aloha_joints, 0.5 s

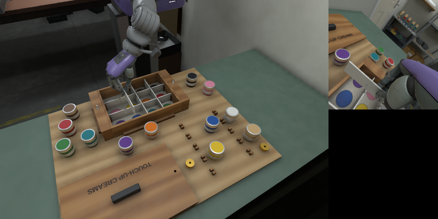R joints 22 83 55 -35 -69 73, 569 -304 938, 1 1 -100, 7 -100 -1, 0, tips 15 41 122, 24 55 121, 7 54 123, -8 28 66, -17 31 58. Torso joints 700. Base. Camera 1060 -397 1384, -59 30 -75, 45 89 0
[0.378, 1.457, 0.055, -0.610, -1.210, 1.276, 0.00, 0.015, 0.041, 0.122, 0.024, 0.055, 0.121, 0.007, 0.054, 0.123, -0.008, 0.028, 0.066, -0.017, 0.031, 0.058, 0.700, 0.000, 0.000, 0.000]

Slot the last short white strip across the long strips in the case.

[0.400, 1.454, 0.052, -0.629, -1.243, 1.325, 0.00, 0.016, 0.050, 0.118, 0.023, 0.052, 0.120, 0.006, 0.049, 0.120, -0.008, 0.028, 0.064, -0.016, 0.030, 0.058, 0.700, 0.000, 0.000, 0.000]
